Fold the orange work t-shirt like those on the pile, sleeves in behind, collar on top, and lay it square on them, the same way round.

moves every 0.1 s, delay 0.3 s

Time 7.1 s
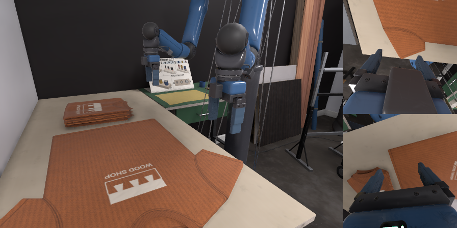C521 R480551484500600500539500408094e526516545 L542559378500600500461500592094e576518448

hold
B501503500
B504511501
B508522503
B513533504
B516543505
B519551506
B520556506
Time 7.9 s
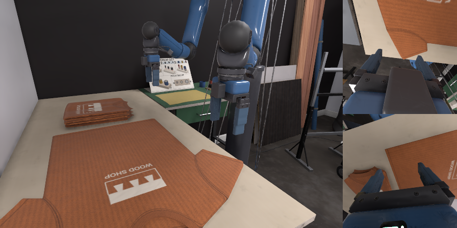C521 R481550475500600499540499408094e526516535 L543558370500600499460501592094e577518438

B522558506
B522558507
B521558507
B520555506
B518550506
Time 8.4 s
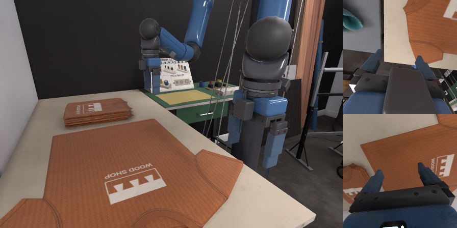C521 R484551438500600500542500409094e528516501 L549560334500600500458500591094e581518405

B516543506
B513534504
B510524503
B505514502
hold
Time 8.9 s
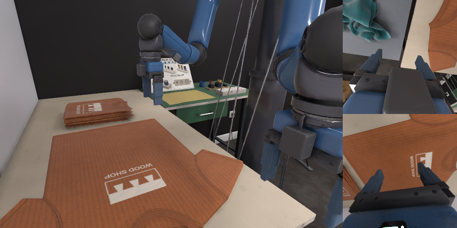C521 R488551407500600501544501410094e530516471 L555560304500600501456499590094e585518377

L500497504
hold
hold
hold
hold
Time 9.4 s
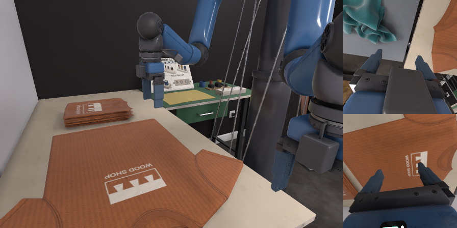C521 R488551405500600500544500410094e530516468 L556559302500600500456500590094e586518374

R500501500500499500497 L500501499500501500497 B500500500
R499501504500498500494 L499501502500502500494
R498502508500497500500 L498501506500503500500
R497503510500495500500 L497502508500505500500
R496505512500494500497 L496504507500506500497
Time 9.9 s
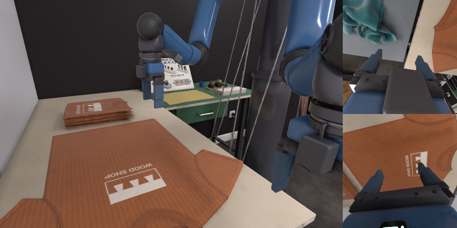C521 R488551404500600500546500411094e531516468 L556560301500600500457500590094e586518374

R495507513500493500494 L495505507500507500494
R494508515500491500500 L494507509500509500500
R493509517500490500497 L493508510500511500497
R493510520500489500500 L492508512500512500500
R492510523500487500497 L492508514500512500497
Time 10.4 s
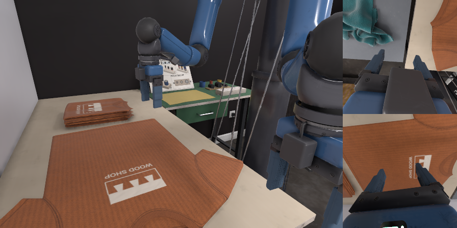C521 R486554412500600500557500418082e532518473 L553563306500600500469500595082e586519377

R492511524500486501500 L492509515500513500500
R491513525500486501497 L491510514500514500497
R491513526500486500500 L491511515500515500500
R490513526500485500497 L490511516500515500497
R490515527501484500500 L489511516500515501500
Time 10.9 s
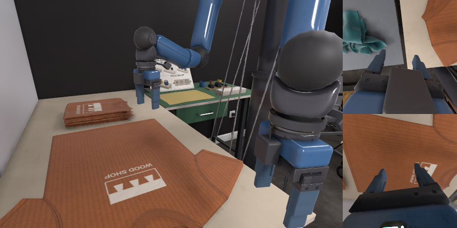C521 R481561424500600500575500434073e535520481 L548568313500600500493500600073e587520382

R490515528501484500500 L490512517500516500500
R490515529500484500500 L490512517500517500500
R489515529500483501500 L489513517500517500500
R489516530500483501500 L489513517500516500500
R489515529500483500500 L490513517501516500500
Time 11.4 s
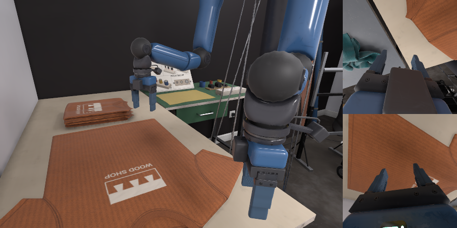C521 R475569439500600500592500460070e538521487 L542574322500600500524500597070e588521387

R490515529500484500500 L490513517501517501500
R490516528501484501500 L489513517500517501500
R490516528501484501500 L489513517500516500500
R490515527500484500500 L490512516500515500500
R490515526500485500500 L490512515500515500500
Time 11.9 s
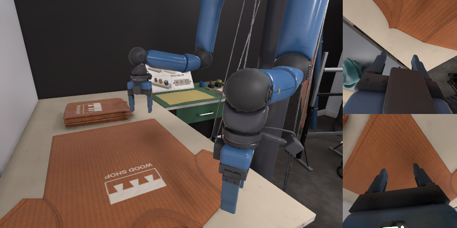C521 R469578455500600500600500491070e540522492 L536582332500600500554500584070e590522391

R491515525501486500500 L491512515500514500500
R492514524501486501500 L491512514500513500500
R492513522500487501500 L492512513500513500500
R493513520500488500500 L493511512500512501500
R493512519500489500500 L494510511500510501500
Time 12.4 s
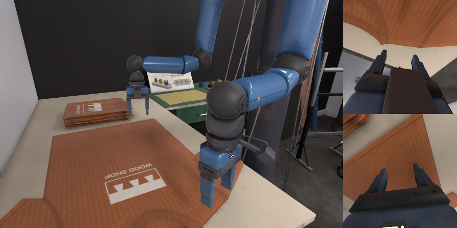C521 R464586470500600500598500520070e540522493 L531589340501600500575499566070e590522393

R494511517500491500500 L494509510500509500500
R495511514500492500500 L494509509500508500500
R495510511501493501500 L496508507501507500500
R497509509501495501500 L497507505501506500500
R498508506500497500500 L498507503500503500500
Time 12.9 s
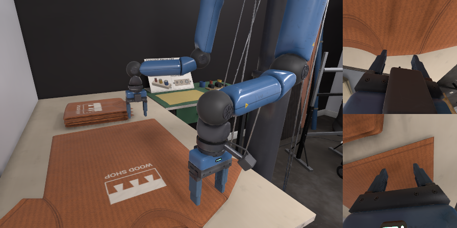C521 R460594480500600499592500539070e538522494 L527595346500600500586500550070e590522394

R499507504500498500500 L499506502500502500500
R499505502 L499504501
R500504501 L499503501
R500503500 L500502500
L500501500
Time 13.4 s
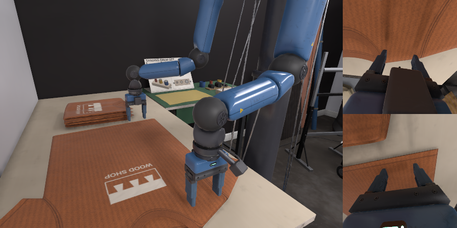C521 R459598483500600500590500544070e536522494 L526598348501600500590499544070e589522393

hold
R500500500 L500500500
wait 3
R500502500 L500502501
R500504501 L500504501
R500505501 L500505501499500501500
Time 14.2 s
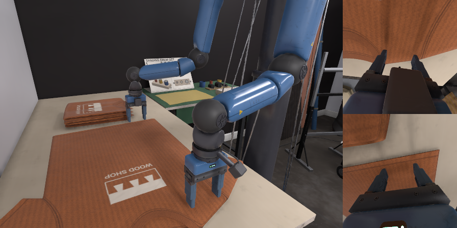C521 R459599483499600500590500544070e536522494 L526599348501600500590499544070e588522393

R500505501 L500504501
R500504502 L501503501
L501502501
R500501500
R500501500500500499500 L500501500
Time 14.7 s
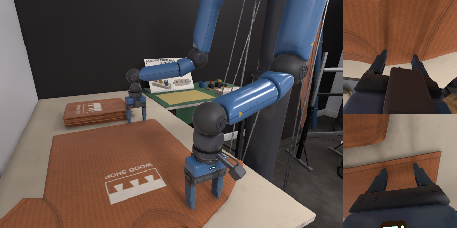C521 R459602483500600500590500544070e535521494 L526601349500600500590500544070e589522394

R500502500 L500501500
R500502500
R501502500 L500501500
hold
R501501500
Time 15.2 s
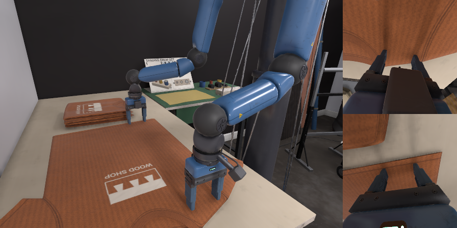C521 R459602483500600500590500544070e534521494 L526602349500600500590500544070e589522394

L500501500
R500501500
hold
hold
hold
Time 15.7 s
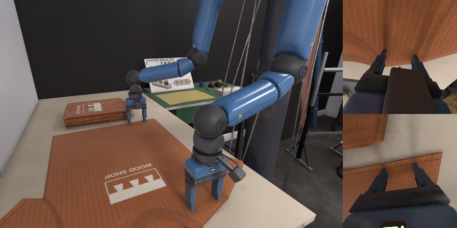C521 R459603483500600500590500544070e534521494 L526603349500600500590500544070e589522394

R500500500 L500500500
R500501500 L500501500
hold
L500501500
R500501500
L501501500
hold
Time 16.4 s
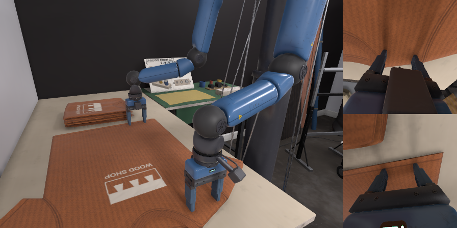C521 R459604483500600500590500544070e534521494 L526603349500600500590500544070e588522393

R500501500 L500501500
L500501500
R500501500 L500501500
hold
L500501500
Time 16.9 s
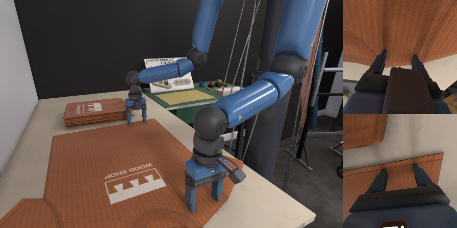C521 R459604483500600500590500544070e534521494 L526604349500600500590500544070e588522393

R500501500
L500501500
R500501500
hold
hold
R500502500 L500502500
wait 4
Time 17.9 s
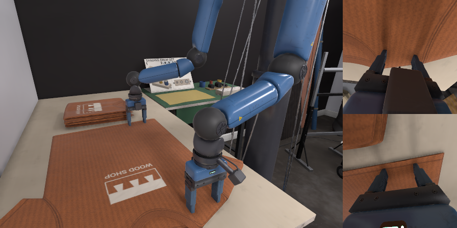C521 R459604483500600500590500544070e534521494 L526604349500600500590500544070e588522393

L500502500
hold
hold
R500502500500500500494 L500502500500500500494
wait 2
R500503500
hold
R501502500
R500502500500500500495 L500503500500500500495
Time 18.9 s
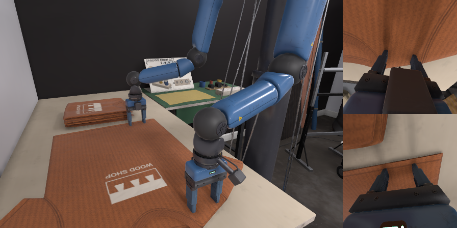C521 R459604483500600500590500544064e534521494 L526604349500600500590500544064e588522393

hold
L500502500
hold
R500502500500500500495 L500502500500500500495
hold
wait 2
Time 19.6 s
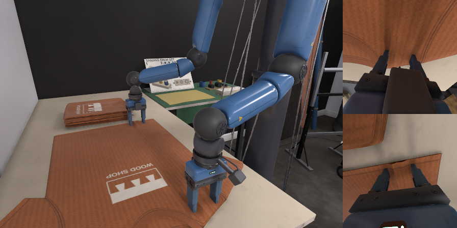C521 R459604483500600500590500544054e534521494 L526604349500600500590501544055e588522393

R501502500500500500495 L500502501500500500495
hold
L500503500
R500503500
R500503500500500499495 L500502500500500500494
hold
R501502500500500500500
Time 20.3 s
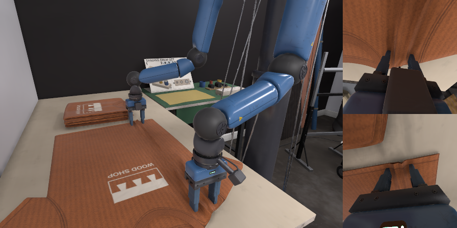C521 R459604483500600500590500544049e534521494 L526604349499600500590501544050e588522393

hold
R501502500500500500495 L500503500500500500496
L500502500
hold
R500503500
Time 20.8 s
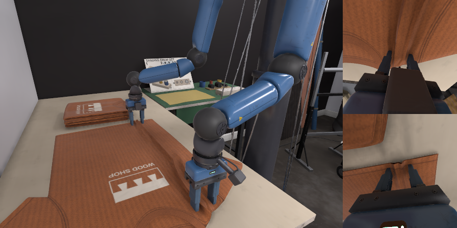C521 R459604483500600500590500544040e534521494 L526604349499600500590501544040e588522393

R500503500500500499494 L500503501500500499494
R501502500
R501502500500500500500
L500502500
R500503500500500500495 L500502500500500500495
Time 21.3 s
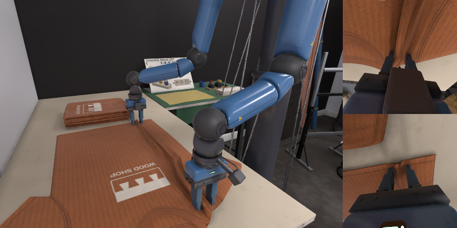C521 R459604483500600500590500545034e534521494 L526604349500600500590500544035e588522393

hold
L501503501
hold
R501503500500500499495 L500503500500500500495
hold
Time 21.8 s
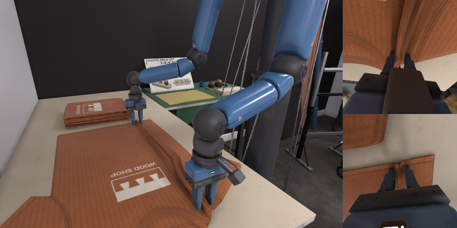C521 R459604483500600500589500545029e534521494 L526604349500600500590500544030e588522393

hold
hold
R501504500500500500495 L501502500500500500494
hold
R501503500 L500503501
hold
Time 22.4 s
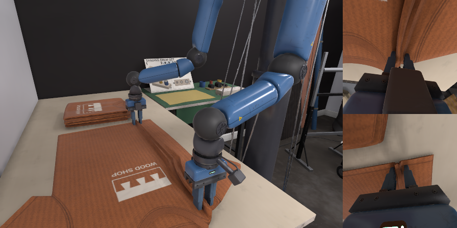C521 R459604483500600500589500545020e534521494 L526604349499600500590501544020e588522393

R501503500500500500495 L500503500500500499495
hold
hold
hold
R500504500500500499495 L501503500500500500495
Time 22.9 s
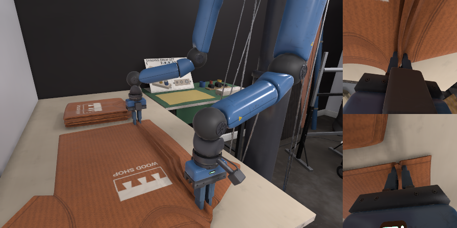C521 R459604483499600500589501545015e534521494 L526604349500600499590500544015e588522393

hold
R501503500
hold
R500503500500500500496 L500503500500500499497
hold
hold
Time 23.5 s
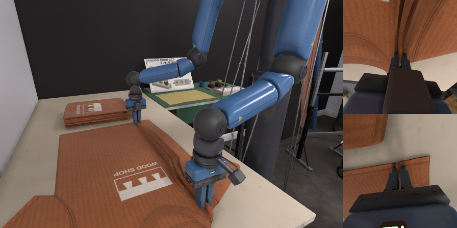C521 R459604483500600500589500545011e534521494 L526604349499600499590501544010e588522393

R501504500
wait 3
R501503500 L501504500
hold
L501503500
R501504500
hold
hold
R501503501 L500504500
hold
hold
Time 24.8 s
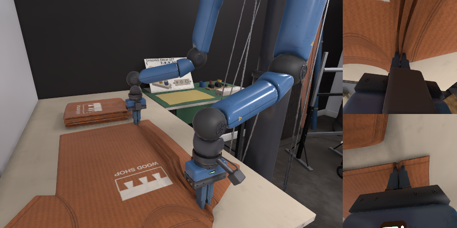C521 R459604483499600499589501545007e534521494 L526604349500600500590500544007e588522393

R501504500 L501503500
hold
R501503500
hold
hold
L500504500
hold
hold
hold
L501503500
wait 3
L500504500
hold
hold
L501503500
hold
hold
L500504500
hold
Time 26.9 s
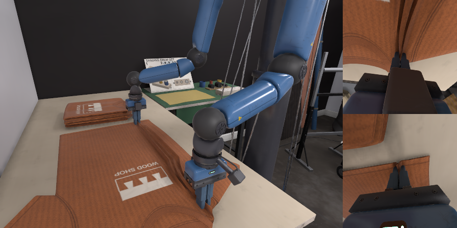C521 R458604483499600499589501545007e534521494 L526604349500600499590500544007e588522393

hold
L501503500
R501504500
hold
R501503500
L500504500
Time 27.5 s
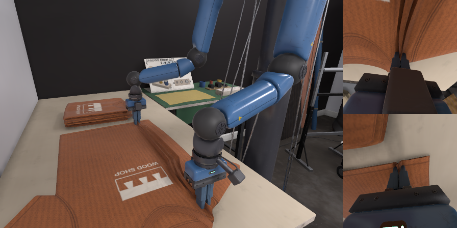C521 R458604483499600499589501545007e534521494 L526604349500600499590500544007e588522393

hold
hold
L501503500
hold
hold
hold
L500504500
hold
hold
L501503500
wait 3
L500504500
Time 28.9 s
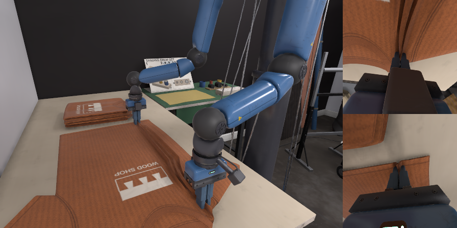C521 R458604483499600500589501545007e534521494 L526604349500600499590500544007e588522393

hold
hold
L501503500
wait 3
R501500500 L500500500500499500500
R501496500501501499500 L499496500
R499492500500501500500 L498492499500500501500
R498488499 L498488499
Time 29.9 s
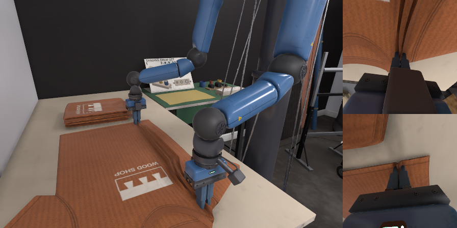C521 R459604483500600500589501545007e534521494 L526604349500600500590500544007e588522393

R498487499500500501500 L498486499500500501500
R497486499500500502500 L497486499499500501500
R496484498 L497485498499500501500
R496484498499500501500 L496484498499500502500
R495483498499500502500 L495484498499500502500
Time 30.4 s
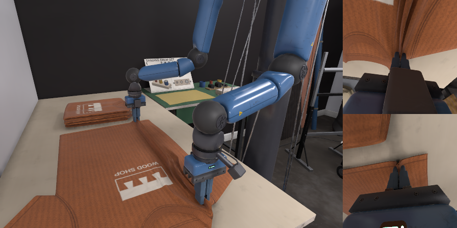C521 R458599483499600500590501544007e536522494 L525599348498600499589502545007e589522394

R494482498499500502500 L495483497499500502500
R494481497499500502500 L494481497499500502500
R493481497498500503500 L494481497499500503500
R493481496498500503500 L493480496499500503500
R492481496499500503500 L492480495498500503500
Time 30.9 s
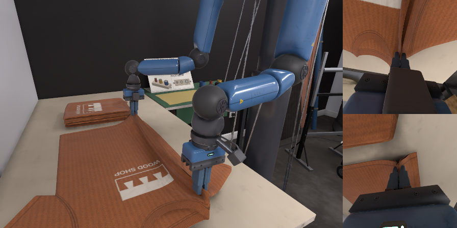C521 R455589482496600498590505544007e536522494 L522589347495600497589506545007e590522394

R491480495499500503500 L490480495498500503500
R490479495498500504500 L490480495498500503500
R489479495498500504500 L490479495498500504500
R489480496498500504500 L489479495498500504500
R489480495498500504500 L489480494499500504500
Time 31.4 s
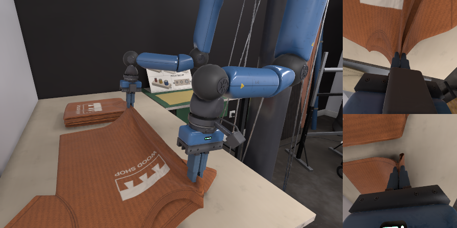C521 R451578479490599495589512544006e536522494 L517578345489599494589512544007e589522394

R489480495498500503500 L489480494499500503500
R488480495498500503500 L489480494498500503500
R488480495499500503500 L488481495498500504500
R489481494499500503500 L489481495498500503500
R489482494498500503500 L489482495499500503500
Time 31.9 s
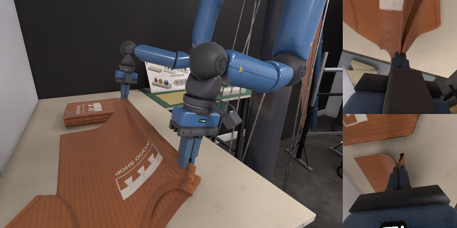C521 R444567476483598491588519543006e532521494 L511567341482598491588520544007e586522392

R489482495498500503500 L489482494499500503500
R489483495499500503500 L489483494498500503500
R489484495499500503500 L489484494498500503500
R489484495499500503500 L489485495
R490486495499500503500 L490485495499500502500
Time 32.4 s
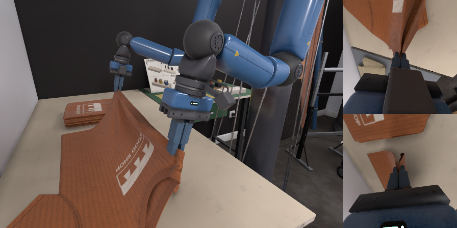C521 R438557473477597489587525543006e527520492 L505557338476596488586526543007e582521389

R490487495499500502500 L490486495499500503500
R490487496499500502500 L491487495
R491488496499500502500 L492488496499499502500
R492490496499500502500 L492490496
R494491497 L493491496499500501500
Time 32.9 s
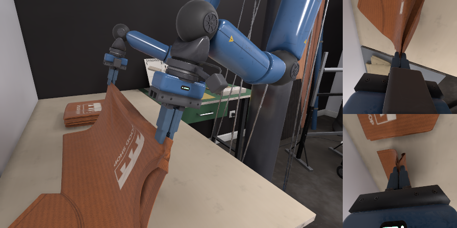C521 R432549470473595487585530542006e522518491 L499549335472595486585531542007e577519386

R495492497499500501500 L494492497499501501500
R495494498 L495494498499500501500
R497496499 L498496499
L500498500500500501500
R500499500500500501500
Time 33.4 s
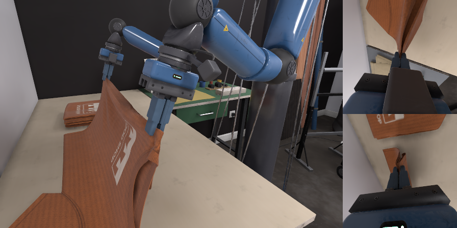C521 R428544468470594485585533542006e519517490 L495544333470594485584534542007e574518384

hold
hold
hold
hold
hold
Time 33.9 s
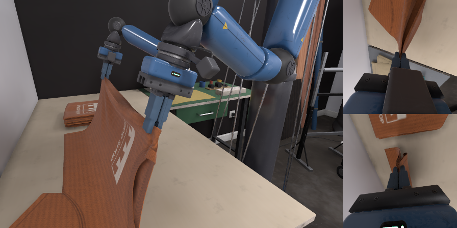C521 R428543468470594485584534542006e518517490 L494543333469594485584534542007e574518384

hold
hold
hold
hold
hold
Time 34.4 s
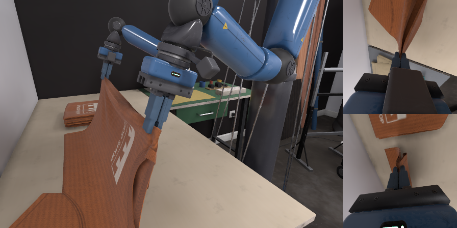C521 R427543468470594485584534542006e519517490 L494543333469594485584534542007e574518384

hold
hold
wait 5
R502501501 L502501500
R504502503 L504502501499501500500
R506504503 L505503502
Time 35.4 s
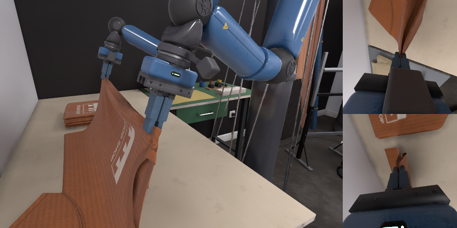C521 R428543468470594485584534542006e519517490 L494543333469594485584534542007e574518384

R506504503499499501500 L506504503
R507505503 L508506503
R507506504500500501500 L508507503
R507507504 L508507504
R508508504 L508507504500500501500
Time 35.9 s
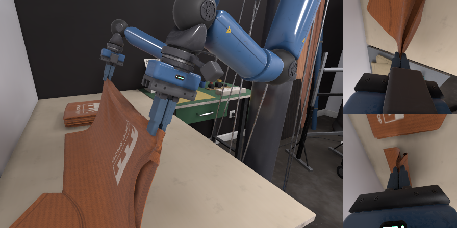C521 R430546469469594484584535542006e522518492 L497546334469594484584535541007e577519386

R509508504 L509507504
R510507505499500501500 L510508505499499501500
R511508506 L510509505
R511509506500500501500 L511509505499500501500
R511510505500500502500 L511509505
